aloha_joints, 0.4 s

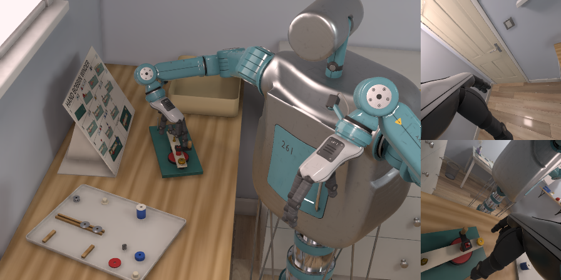R joints -47 50 53 98 98 -107 -119, 131 -518 119, -1 1 -100, -16 99 2, 61, tips 15 -5 125, 15 98 126, 6 44 74. L joints 107 55 -51 116 84 -111 54, 425 267 504, 0 0 -100, -100 0 0, 96, tips 15 12 123, 21 -106 124, 4 -106 125. Torso joints 343. Base. Camera 1133 766 1188, -56 -62 -55, -76 65 5
[1.861, 0.968, -0.898, 2.017, 1.459, -1.935, 0.943, 1.00, 0.015, 0.012, 0.123, 0.021, -0.106, 0.124, 0.004, -0.106, 0.125, -0.827, 0.865, 0.922, 1.712, 1.717, -1.869, -2.078, 0.63, 0.015, -0.005, 0.125, 0.015, 0.098, 0.126, 0.006, 0.044, 0.074, 0.343, 0.000, 0.000, 0.000]

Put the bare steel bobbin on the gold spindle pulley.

[1.859, 0.969, -0.899, 2.018, 1.458, -1.934, 0.943, 1.00, 0.015, 0.012, 0.123, 0.021, -0.106, 0.124, 0.004, -0.106, 0.125, -0.736, 0.911, 0.897, 1.650, 1.773, -1.757, -1.839, 0.59, 0.015, -0.003, 0.124, 0.015, 0.097, 0.126, 0.006, 0.043, 0.074, 0.343, 0.000, 0.000, 0.000]
